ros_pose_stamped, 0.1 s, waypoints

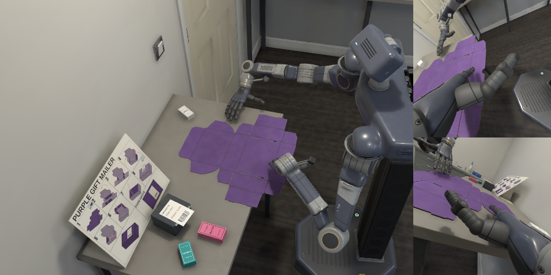R 535 -325 844, -6 41 -91, 39 85 36, 95, tips 118 38 43, 27 144 97, 4 153 102, -17 144 98, -39 123 85. L 318 80 889, -12 8 -99, -26 96 11, 96, tips 118 -38 43, 27 -145 95, 4 -154 102, -18 -144 98, -38 -123 85. Base. Camera 350 1192 2377, 17 -66 -74, -98 -14 -9
right_pose: {position: {x: 0.5354, y: -0.3248, z: 0.8445}, orientation: {x: -0.187, y: -0.959, z: -0.202, w: 0.071}}
right_gripper: {position: 0.0953}
right_thumb: {thumb_x: 0.1184, thumb_y: 0.0382, thumb_z: 0.0429}
right_index: {index_x: 0.0270, index_y: 0.1438, index_z: 0.0968}
right_middle: {middle_x: 0.0041, middle_y: 0.1532, middle_z: 0.1023}
right_ring: {ring_x: -0.0174, ring_y: 0.1444, ring_z: 0.0975}
right_little: {little_x: -0.0387, little_y: 0.1233, little_z: 0.0848}
left_pose: {position: {x: 0.3175, y: 0.0801, z: 0.8890}, orientation: {x: 0.136, y: -0.988, z: -0.050, w: 0.056}}
left_gripper: {position: 0.0960}
left_thumb: {thumb_x: 0.1182, thumb_y: -0.0380, thumb_z: 0.0433}
left_index: {index_x: 0.0267, index_y: -0.1453, index_z: 0.0950}
left_middle: {middle_x: 0.0044, middle_y: -0.1535, middle_z: 0.1019}
left_ring: {ring_x: -0.0180, ring_y: -0.1444, ring_z: 0.0979}
left_little: {little_x: -0.0381, little_y: -0.1230, little_z: 0.0848}
base: {forward: 0.0000, left: 0.0000, turn_left: 0.000}

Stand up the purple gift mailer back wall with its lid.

right_pose: {position: {x: 0.5309, y: -0.3269, z: 0.8456}, orientation: {x: -0.189, y: -0.959, z: -0.200, w: 0.072}}
right_gripper: {position: 0.0943}
right_thumb: {thumb_x: 0.1182, thumb_y: 0.0385, thumb_z: 0.0435}
right_middle: {middle_x: 0.0042, middle_y: 0.1529, middle_z: 0.1025}
right_ring: {ring_x: -0.0175, ring_y: 0.1445, ring_z: 0.0974}
right_little: {little_x: -0.0382, little_y: 0.1236, little_z: 0.0842}
left_pose: {position: {x: 0.3188, y: 0.0812, z: 0.8778}, orientation: {x: 0.140, y: -0.987, z: -0.049, w: 0.057}}
left_gripper: {position: 0.0959}
left_thumb: {thumb_x: 0.1177, thumb_y: -0.0383, thumb_z: 0.0436}
left_index: {index_x: 0.0266, index_y: -0.1457, index_z: 0.0934}
left_middle: {middle_x: 0.0041, middle_y: -0.1536, middle_z: 0.1012}
left_ring: {ring_x: -0.0179, ring_y: -0.1447, ring_z: 0.0982}
base: {forward: 0.0004, left: 0.0000, turn_left: 0.001}
